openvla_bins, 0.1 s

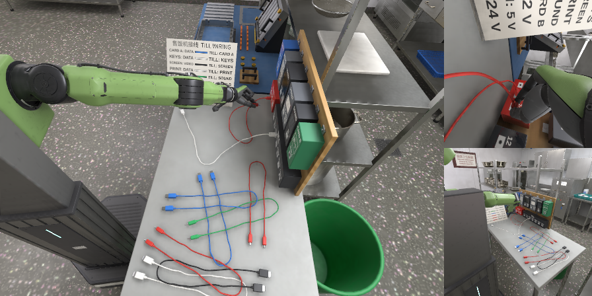R 151 -212 1082, 81 44 38, 14 -78 61, 2, tips 16 34 124, 16 57 126, 7 45 63, -10 44 55. Base. Camera 1628, 2 -61 -79

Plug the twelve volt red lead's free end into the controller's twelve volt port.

134 136 126 126 126 131 0 128 129 127 128 128 128 128 128 128 128 128 128 128 128 128
